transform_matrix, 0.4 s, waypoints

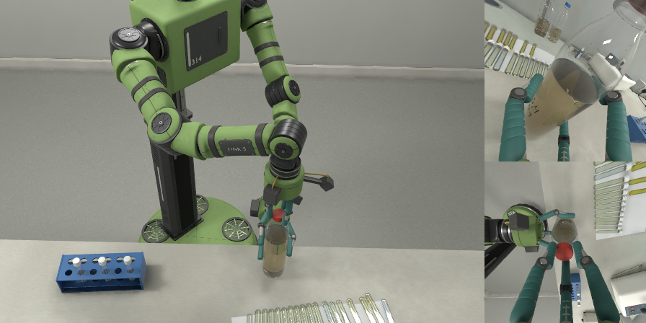R 606 -205 1129, 0 0 -100, 97 -26 0, 32. L 607 -226 1003, 61 -77 -16, -31 -42 85, 80. Camera 1019 -745 1962, -50 50 -70, 70 72 2
right matrix: 0.261 0.965 0.002 0.606 0.965 -0.261 -0.002 -0.205 -0.001 0.003 -1.000 1.129; gripper: 0.032
left matrix: 0.729 -0.309 0.611 0.607 0.469 -0.424 -0.774 -0.226 0.499 0.851 -0.164 1.003; gripper: 0.080

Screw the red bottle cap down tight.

right matrix: 0.531 0.847 -0.001 0.606 0.847 -0.531 -0.001 -0.204 -0.001 -0.001 -1.000 1.128; gripper: 0.025
left matrix: 0.731 -0.297 0.614 0.608 0.472 -0.429 -0.770 -0.226 0.493 0.853 -0.173 0.999; gripper: 0.075
